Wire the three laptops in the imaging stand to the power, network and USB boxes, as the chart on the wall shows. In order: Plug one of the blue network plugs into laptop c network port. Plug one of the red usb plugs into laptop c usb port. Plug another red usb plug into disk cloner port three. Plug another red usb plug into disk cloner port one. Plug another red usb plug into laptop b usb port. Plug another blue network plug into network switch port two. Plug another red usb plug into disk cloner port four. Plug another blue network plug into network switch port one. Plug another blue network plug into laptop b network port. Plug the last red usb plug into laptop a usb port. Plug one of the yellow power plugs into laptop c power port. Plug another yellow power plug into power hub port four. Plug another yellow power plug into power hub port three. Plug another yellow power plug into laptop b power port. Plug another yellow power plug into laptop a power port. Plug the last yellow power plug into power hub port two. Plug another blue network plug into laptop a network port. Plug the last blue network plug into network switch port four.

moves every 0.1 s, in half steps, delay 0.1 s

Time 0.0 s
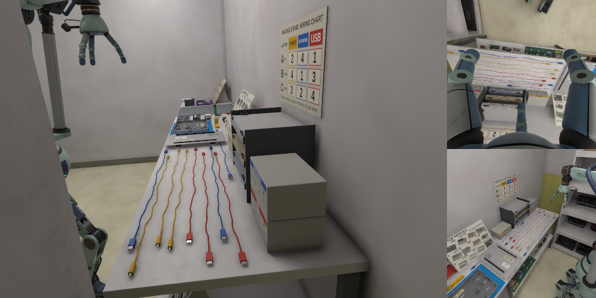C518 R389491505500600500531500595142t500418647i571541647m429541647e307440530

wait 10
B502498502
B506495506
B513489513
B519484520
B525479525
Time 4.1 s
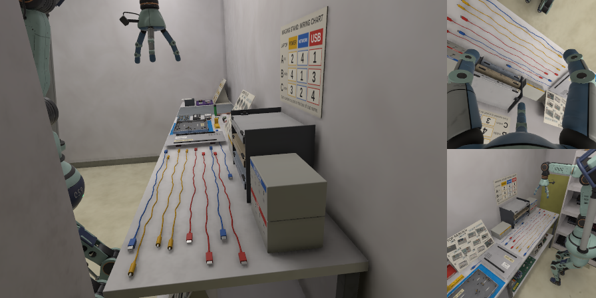C518 R444493491500600500491500600142t500418647i571541647m429541647e358441481

R497536500e500540500
R500546500e500542500
R502552501e500542500
R502548501e500540500
R500540500e500540500
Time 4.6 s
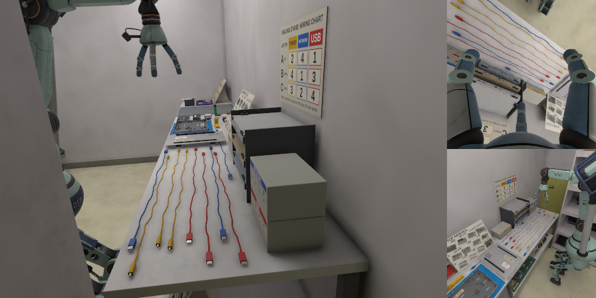C518 R444505491500600500491500600142t500418647i571541647m429541647e358451481

R501540498e500540500
R501540498e503540500
R500542500e502540501
R500544500e500540500
R502542501e503542500
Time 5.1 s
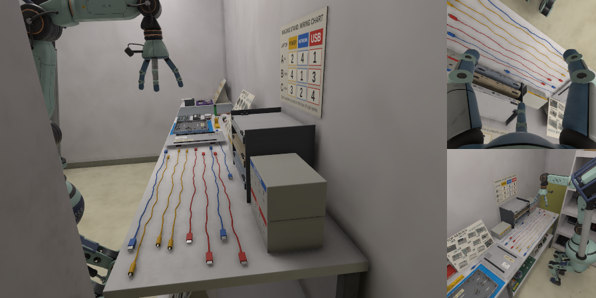C518 R444516491500600500491500600142t500418647i571541647m429541647e358462481

R502540501e503542500
R500542500e503542500
R500544500e503542500
R500542500e503544500
R500542500e503544500
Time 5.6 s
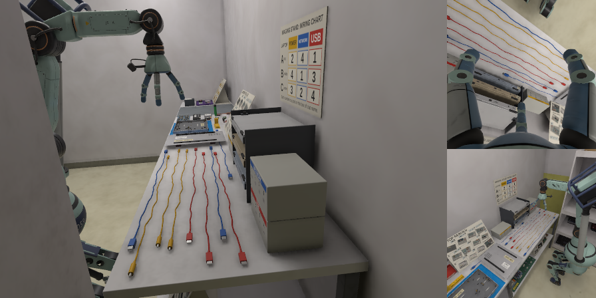C518 R445528491500600500491500600142t500418647i571541647m429541647e359473481

R500542500e503544500
R500540500e503544500
R500544500e501546498
R500540500e500544500
R498530499e500542500
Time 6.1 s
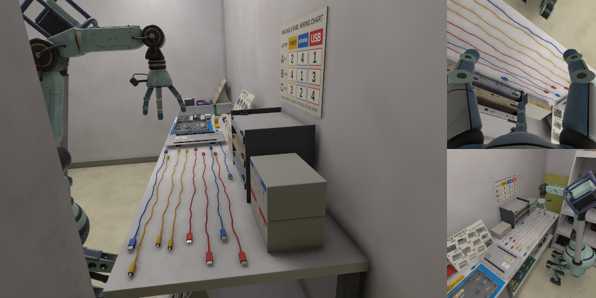C518 R445539491500600500491500600142t500418647i571541647m429541647e359486481

R498518499e500534500
R498508499e500518500
hold
hold
hold
hold
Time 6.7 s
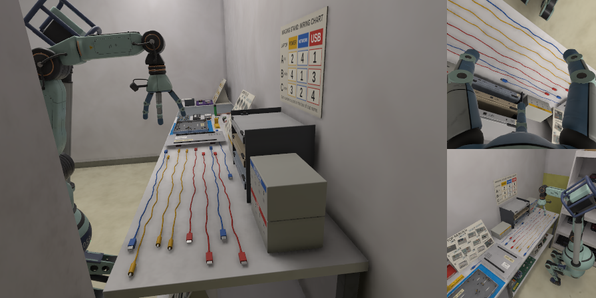C518 R444542491501600500491500600142t500418647i571541647m429541647e358492480

R507510485499504502500t500502500i498499500m502499500
R517518467496508502500t500512500i490494500m510494500
R528528448493508502500i490494500m510494500
R535534436489508501500t500510499i491495499m509495499
R541540422486508501500t500507499i491495499m509495499
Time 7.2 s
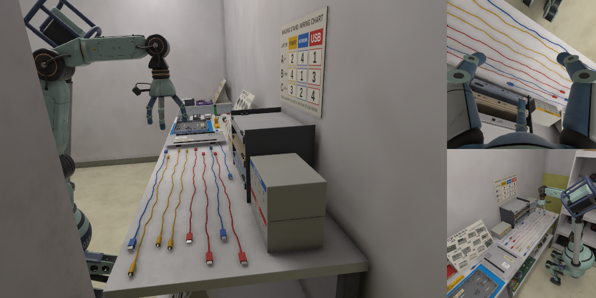C518 R448547482499600496496504600125t500429647i561535647m439535647e362493481

R543542416486508501500t500506500i490495500m510495500
R546544413486506501500t500506500i489494500m511494500
R544544415487504500500t500506500i489494500m511494500
R544546412487504500500t500507500i490494500m510494500
R546544413487502500500t500508500i490494499m510494499
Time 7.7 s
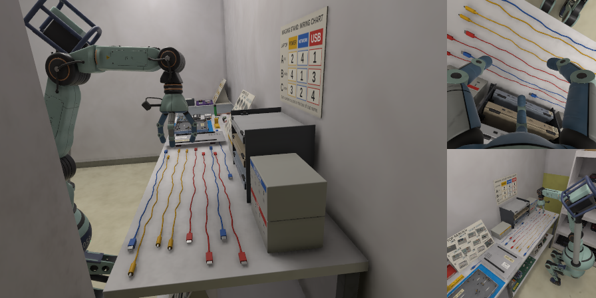C518 R460558459497599485502515599096t500439646i546527646m454527647e374497479

R547546412486500501500t500508500i490494495m510494495
R547546412486500501500t500509500i490494491m510494491
R547544412486500499500t500509500i488493487m512493487
R544544412486498499500t500511496i489494491m511494491
R544546412486498499500t500512492i490494495m510494495
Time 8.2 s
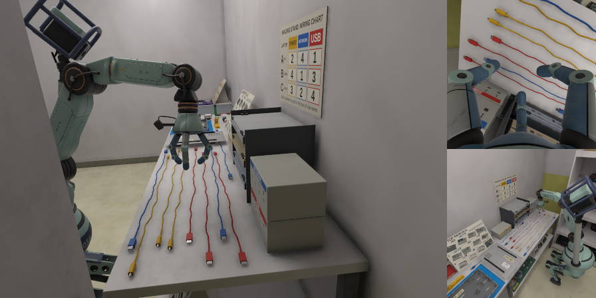C518 R472570435496596474502526597061t500453646i529517636m471517636e390505473

R546546413487496497500t500512489i491495498m509495498
R546544413487494497500t500513490i495497499m505497499
R547544414487494497500t500510494i496498500m504498500
R550544417487494497500t500508497
R553544417485492496500t500505499
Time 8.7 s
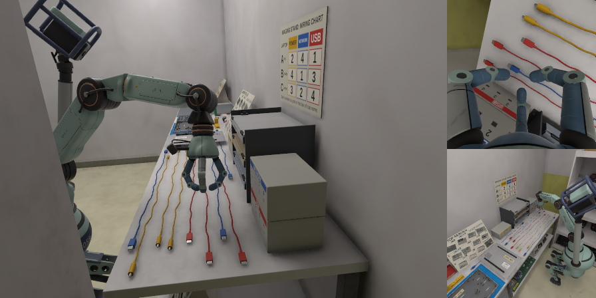C518 R485582411498593464499536593033t500472633i519511633m481511633e403517464

R555542421484492494500t500505500
R557540425485490493500t500504500
R553540435485490493500t500503500
R549542444487492494500
R537544458491494495500
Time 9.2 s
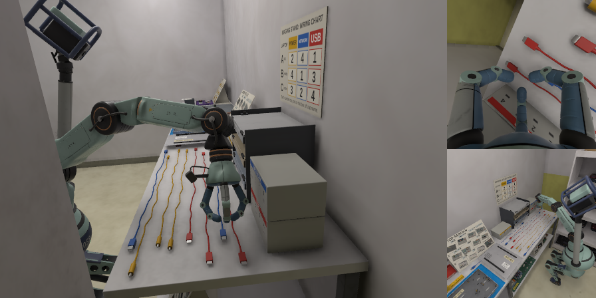C518 R499593391504588453493548588027t500478633i518511633m482511633e415534455

R527546470494494498500
R514540483497496500500
R508534494499498502500
R503518500
hold
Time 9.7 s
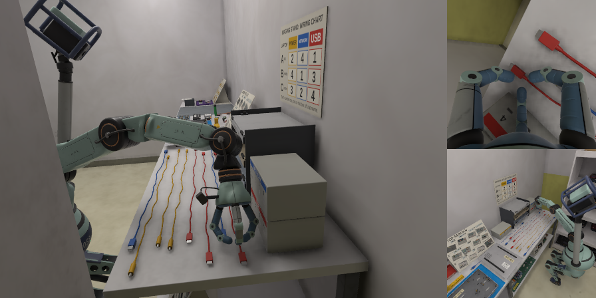C518 R504603385506586450490550586027t500478633i518511633m482511633e420546450

R500500500
hold
Rt500505500i496497500m504497500
R501504498
R504506498i495497500m505497500
R505508497t500501499i498499498m502499498
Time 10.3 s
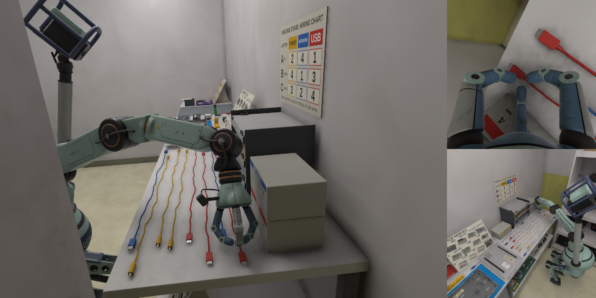C518 R504604385506586450491551586019t500483633i515509633m485509633e420546450

R506508499t500505496i492495494m508495494
R504508498t500501499i497498498m503498498
R504510498502500501500t500504498i493496497m507496497
R504510498t500497502i503502503m497502503
R504510498t500499502
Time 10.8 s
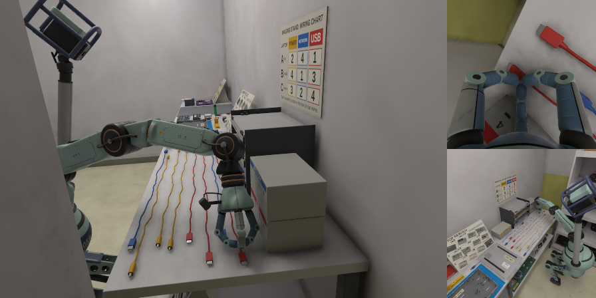C518 R505606385505587450490550586006t500486630i509505629m491505629e421550449

R501510498
R501510498
R501510498
R500510500
R500508500
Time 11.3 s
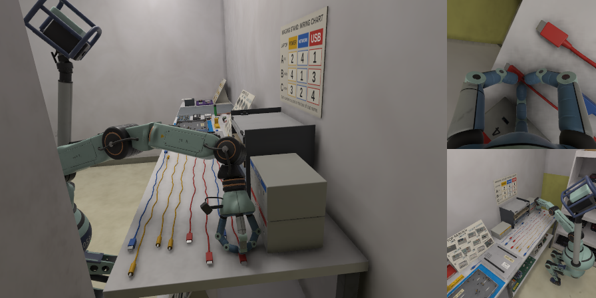C518 R506609385505587450490550586014t500485633i513507632m487507632e422552449

R500510500
Rm500501501
Ri500501501
Ri500502502
Rm499502502
R501510498t500505500i496500501m504500501
R501512498i496499501m504499501
Rt500505500i496499500m504499500
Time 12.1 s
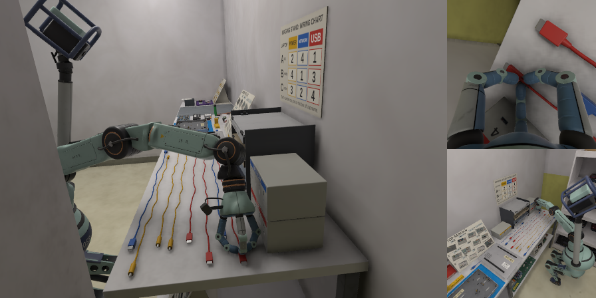C518 R506609385506587451490550586010t500487633i511505632m489505632e422552449

R498514499t500505500i495498500m505498500
R500514500i499500500
Rm501500500
Rt500505500m500500499
R500508500i500500499
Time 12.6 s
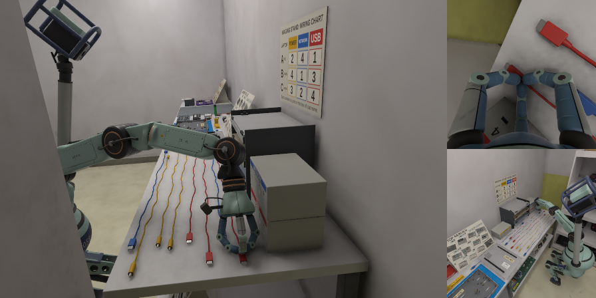C518 R506609385506586450490550586005t500489632i510505633m492505633e422552449

R500500500
R500490500t500505500
R500478500t500506499
R499468502t500501500i498499499m502499499
R497468503t500502498i495497497m505497497
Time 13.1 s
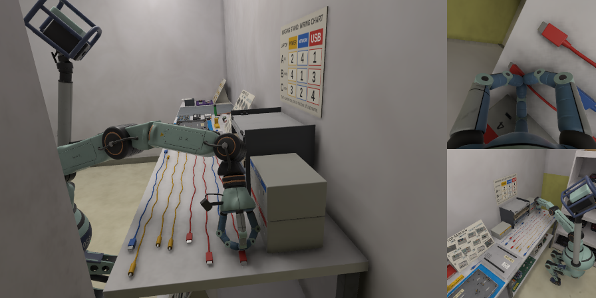C518 R506606385505587450490550586003t500495633i510506633m491506633e422552449

R500480503t500504496i492496494m508495494
R500494500t500505495i490495493m510494492
hold
hold
hold
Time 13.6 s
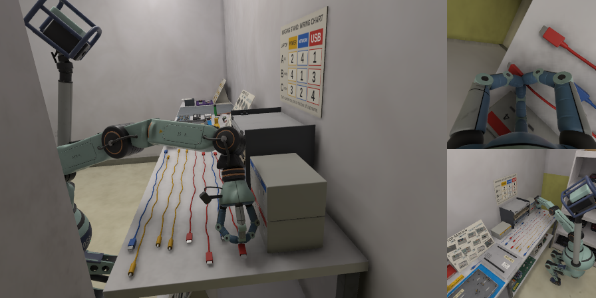C518 R506602385505587450490550586001t500495631i510504632m491504633e422552449

hold
R496490502497500500500
R489480504492496501500
R486478507487490503500
R486480507483486502500i490497494
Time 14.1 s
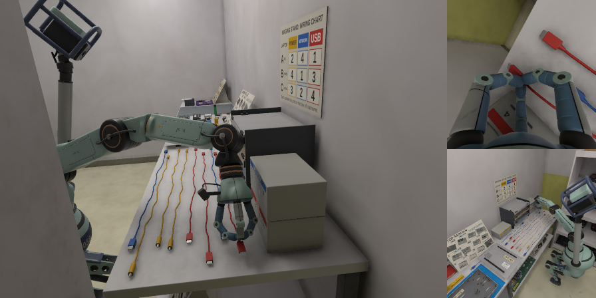C518 R504600385506585447488553584001t500495631i510503632m491504633e420547451

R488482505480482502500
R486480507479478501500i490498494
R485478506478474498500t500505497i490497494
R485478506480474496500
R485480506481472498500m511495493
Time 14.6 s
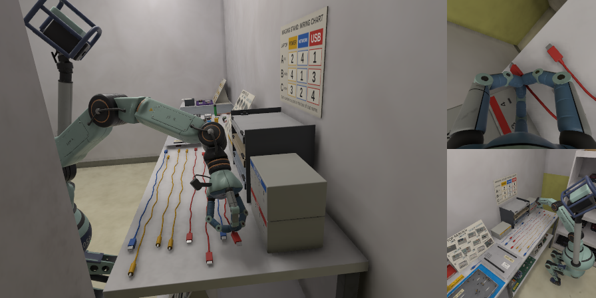C518 R501594386518573434473568568001t500495631i509503632m491504633e412529458

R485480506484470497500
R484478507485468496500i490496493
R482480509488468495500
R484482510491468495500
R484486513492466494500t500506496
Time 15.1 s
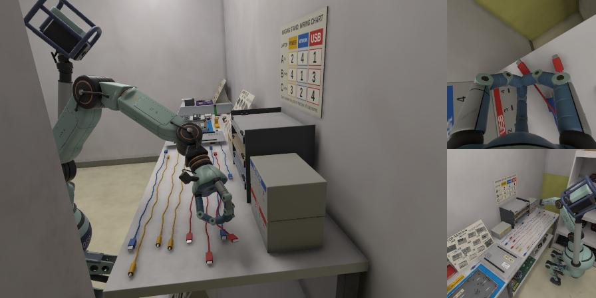C518 R497588389540563433459577548000t500495631i508504632m494505632e401515463

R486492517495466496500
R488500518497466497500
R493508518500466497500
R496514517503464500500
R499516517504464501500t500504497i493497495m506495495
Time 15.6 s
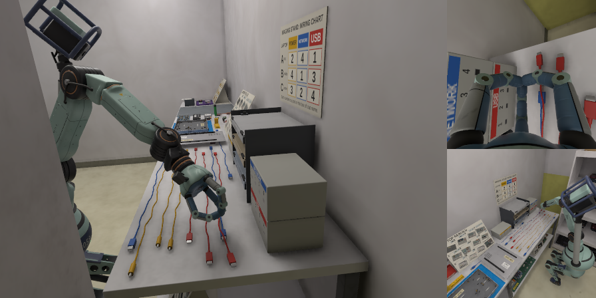C518 R495588394562559448449580530000t500495631i508504632m494505632e392508464

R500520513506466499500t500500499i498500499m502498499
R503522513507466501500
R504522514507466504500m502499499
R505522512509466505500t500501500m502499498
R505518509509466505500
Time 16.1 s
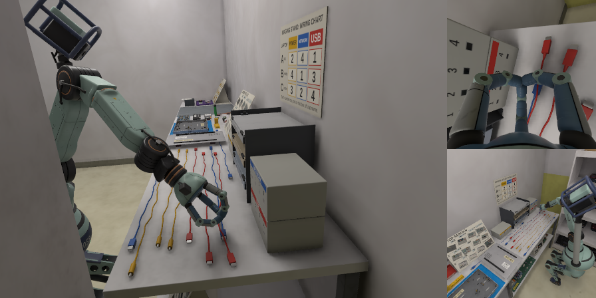C518 R496593398573563473439578516000t500494632i508504632m493505633e391508460

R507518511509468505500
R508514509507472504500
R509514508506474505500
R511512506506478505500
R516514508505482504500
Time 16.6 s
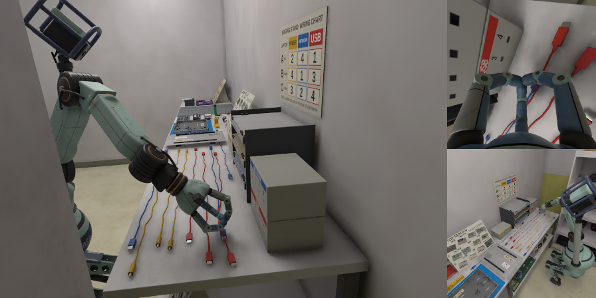C518 R498598402574568497433574504000t500494632i508504632m493505633e394513454

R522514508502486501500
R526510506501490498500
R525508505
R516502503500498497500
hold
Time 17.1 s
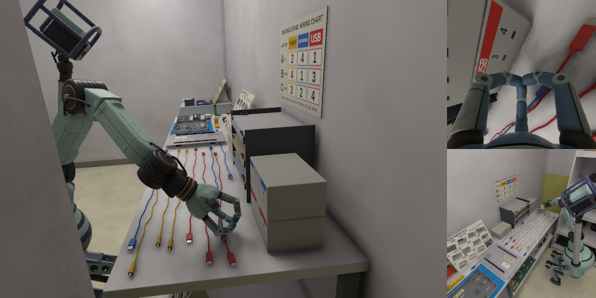C518 R504601404573568506432573499000t500494632i508504632m493505633e399518450

hold
R500500500500500500500m502499498
hold
R499500502t500500499
R491494514503504500500t500496500i501501499m499501499
R483488530507508501500t500488501i506504500m493505500
R475482546513516500500t500485501i510506500m489507500
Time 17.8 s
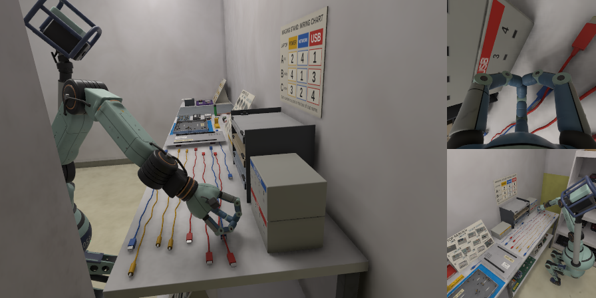C518 R504600405574567505433574500001t500493631i508505632m492505632e398517451

R469476560520526498500t500488501i509506501m490506501
R463470573524534496500t500494500m494503501
R457468581527538496500
R454468587527538496500i501500500
R456470585527536496500m500499500
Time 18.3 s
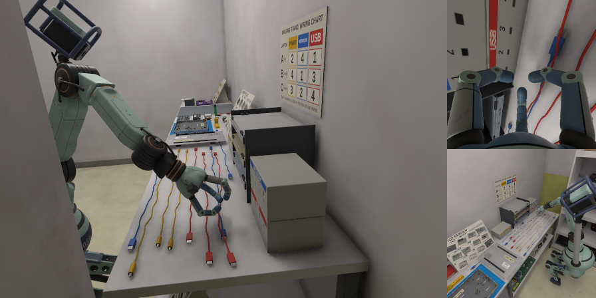C518 R495593422576565499439573530027t500478633i518511633m482511633e387505464

R460474589528534497500t500501500
R469480591528530497500
R478488596530528499500
R485494597530526499500
R493500600531524500500
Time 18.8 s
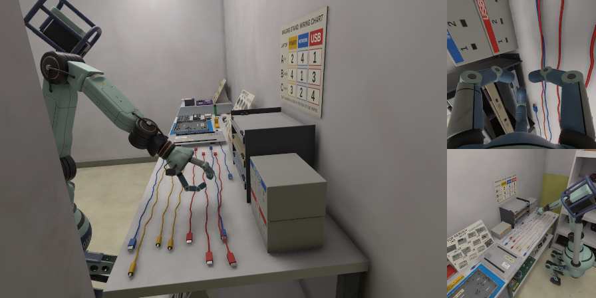C518 R485587446577563491456562565027t500479632i519511633m482511633e371496477

R496506603532522503500
R497508601533522504500
R498508600533522504500
R498510600533522507500
R497510601534522510500
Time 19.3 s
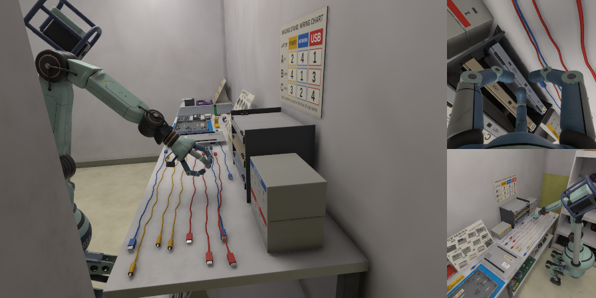C518 R484587473574567493473538589027t500479632i519511633m482511633e366494481

R497508601532522511500
R497510601533522514500
R497508601534524515500
R498508600533524517500
R500506601532524518500
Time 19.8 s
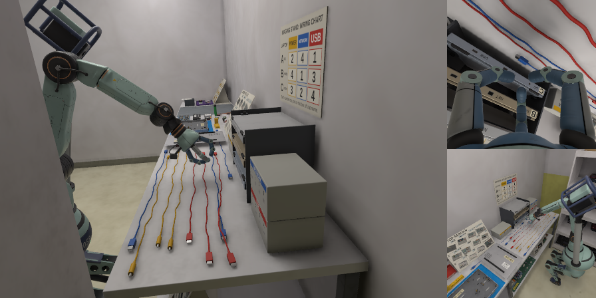C518 R483589500565576500493507599027t500479632i519511633m482511633e370496483

R499506598532524518500
R498506600532524521500
R498506600531526523500
R501506599532526524500
R499506598531526525500
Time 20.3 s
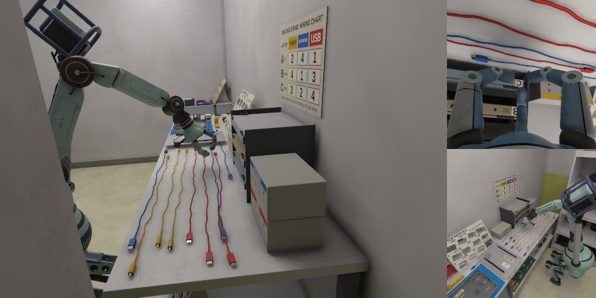C518 R482591527551586509519479596027t500479632i519511633m482511633e379500489

R501504597530526527500
R501504597530524527500
R502506598530524530500
R501506597529524531500
R502506598529524531500
